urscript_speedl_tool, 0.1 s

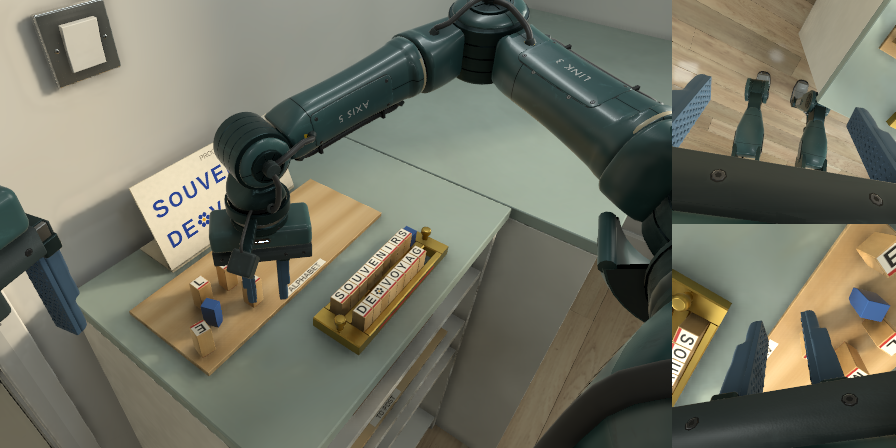R -74 480 420, 1 100 0, -99 1 -16, 28. L -200 275 158, 0 100 0, 39 0 92, 110. Base. Camera 558, 2 66 75, 100 -3 0

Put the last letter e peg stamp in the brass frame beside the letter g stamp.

speedl(in_tool([0.103, 0.158, -0.002, 0.03, 0.01, 1.83]), a=5) # right
rq_move(190) # right
speedl(in_tool([0.000, 0.000, 0.000, 0.00, 0.00, 0.00]), a=5) # left
rq_move(0) # left
set_base([0.000, 0.000, 0.00])
